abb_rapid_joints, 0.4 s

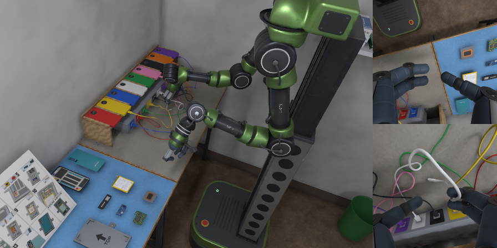R joints -23 15 81 -37 -111 -58, 535 -102 87, 15 0 -99, 24 97 3, 39, tips 0 -28 130, 12 27 130, -12 27 131. L joints 12 -26 133 -33 -81 -123, 328 332 162, 8 1 -100, 34 94 3, 18, tips 0 18 129, 12 -17 131, -12 -17 131. Torso joints 788. Base. Camera 76 1048 1063, 22 -70 -68, -92 -37 9
T_ROB_R: MoveAbsJ [-23.2,14.7,80.5,-36.8,-110.7,-58.5], vmax, fine, tool0;
T_ROB_R: g_MoveTo 38.6;
T_ROB_R: Set_thumb [0.0,-28.4,129.8];
T_ROB_R: Set_index [11.5,27.1,130.4];
T_ROB_R: Set_middle [-11.5,27.4,130.6];
T_ROB_L: MoveAbsJ [11.7,-25.8,133.2,-33.1,-80.8,-122.9], vmax, fine, tool0;
T_ROB_L: g_MoveTo 18.5;
T_ROB_L: Set_thumb [0.0,18.2,129.2];
T_ROB_L: Set_index [11.5,-17.3,130.7];
T_ROB_L: Set_middle [-11.5,-17.5,130.9];
Set_torso [788.4];
Set_base [0.0,0.0,0.0];

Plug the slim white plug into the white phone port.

T_ROB_R: MoveAbsJ [-25.0,9.8,84.4,-38.8,-111.3,-63.5], vmax, fine, tool0;
T_ROB_R: g_MoveTo 54.1;
T_ROB_R: Set_thumb [0.0,-37.7,135.3];
T_ROB_R: Set_index [11.5,36.6,136.5];
T_ROB_R: Set_middle [-11.5,36.1,136.2];
T_ROB_L: g_MoveTo 18.3;
T_ROB_L: Set_thumb [0.0,18.3,129.1];
T_ROB_L: Set_index [11.5,-16.6,130.8];
T_ROB_L: Set_middle [-11.5,-17.6,130.8];
Set_base [0.1,0.0,0.0];
